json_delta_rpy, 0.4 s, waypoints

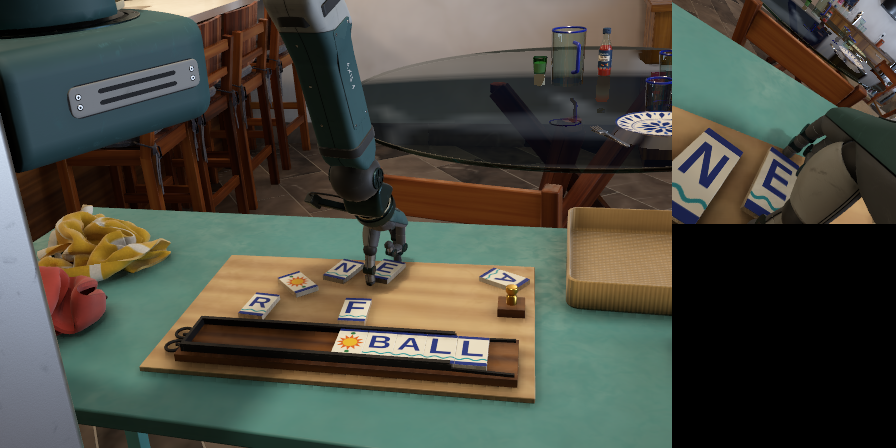R 646 138 23, 0 8 -100, 100 10 0, 50, tips 15 2 124, 15 90 125, 6 44 74. Base. Camera -256 -573 590, 68 62 -39, 65 -76 -7

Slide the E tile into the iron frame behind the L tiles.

{"arm": {"position": {"x": 0.3, "y": -0.8, "z": -1.1}, "rotation": {"roll": 0.0, "pitch": -0.1, "yaw": 0.0}, "grip": 0.33, "thumb": {"thumb_x": 0.0, "thumb_y": 6.9, "thumb_z": 0.0}, "index": {"index_x": 0.0, "index_y": -5.1, "index_z": 0.1}, "middle": {"middle_x": 0.0, "middle_y": 0.1, "middle_z": -5.1}}, "base": {"forward": 0.1, "left": 0.0, "turn_left": 0.0}}
